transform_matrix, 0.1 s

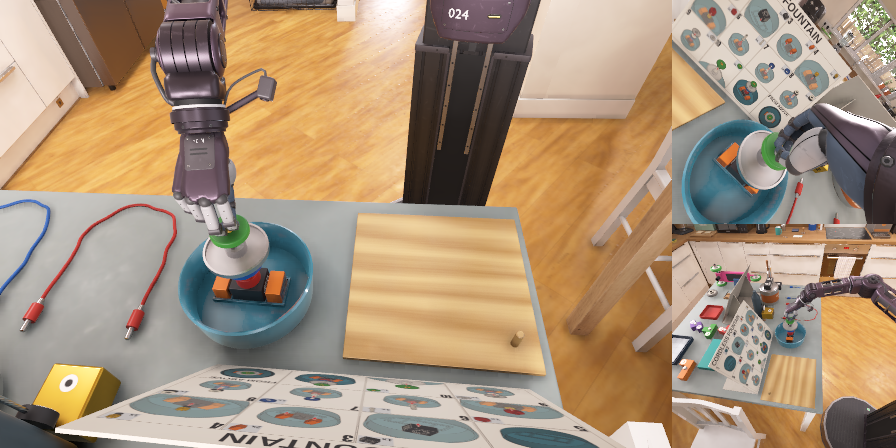R 639 -236 1032, 1 0 -100, 94 34 1, 0, tips 13 36 100, 18 45 101, 5 47 102, -8 33 52, -17 33 47. Base. Camera 922 28 1433, -60 -25 -76, -32 95 -6
matrix: -0.339 0.941 0.010 0.639 0.941 0.339 0.004 -0.236 0.001 0.011 -1.000 1.032; gripper: 0.000; thumb: 0.013 0.036 0.100; index: 0.018 0.045 0.101; middle: 0.005 0.047 0.102; ring: -0.008 0.033 0.052; little: -0.017 0.033 0.047
base: 0.000 0.000 0.000

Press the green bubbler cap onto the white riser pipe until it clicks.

matrix: -0.339 0.941 -0.001 0.640 0.941 0.339 -0.001 -0.238 0.000 -0.001 -1.000 1.025; gripper: 0.014; thumb: 0.013 0.027 0.104; index: 0.019 0.054 0.105; middle: 0.005 0.054 0.105; ring: -0.008 0.033 0.050; little: -0.017 0.033 0.045
base: 0.000 0.000 -0.001
